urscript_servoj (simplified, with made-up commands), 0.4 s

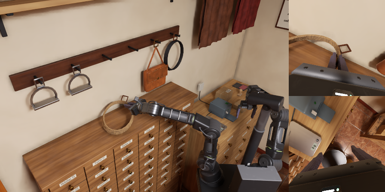R joints -18 25 -12 78 -15 81 10, 549 -197 1068, 0 0 -100, 0 -100 0, 110. L joints 66 -24 -9 87 -142 -42 -38, 250 723 1368, 64 67 -37, 76 -61 20, 10. Torso joints 537. Camera -914 543 2225, 83 5 -56, 5 -100 0
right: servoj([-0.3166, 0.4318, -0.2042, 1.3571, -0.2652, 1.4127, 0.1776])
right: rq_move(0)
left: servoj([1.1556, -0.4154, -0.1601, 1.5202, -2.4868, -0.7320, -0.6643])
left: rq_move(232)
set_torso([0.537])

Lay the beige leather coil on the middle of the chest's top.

right: servoj([-0.3162, 0.4316, -0.2044, 1.3588, -0.2651, 1.4110, 0.1774])
left: servoj([1.2233, -0.3859, -0.1081, 1.4788, -2.5899, -0.9517, -0.7708])
left: rq_move(253)
